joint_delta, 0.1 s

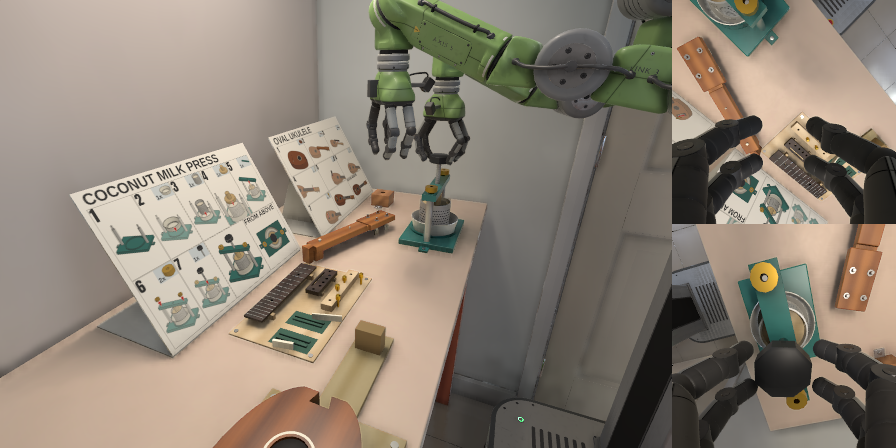R joints -17 -18 81 54 110 159 140, 466 -79 215, 0 0 -100, 97 -23 0, 49, tips 19 -33 147, 18 33 147, -18 33 147, -18 -32 147. L joints -8 -1 89 27 116 153 76, 535 133 270, 0 0 -100, -68 74 0, 36, tips 19 26 147, 18 -26 147, -18 -26 146, -18 26 146. Torso joints 840. Base. Camera 319 880 440, 38 -84 -40, -91 -41 -1

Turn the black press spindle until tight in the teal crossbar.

R501480540463551445280501t500500500i500500500m500500500 L500500500500500500500501t500500500i500500500m500500500r500500500 B500500500
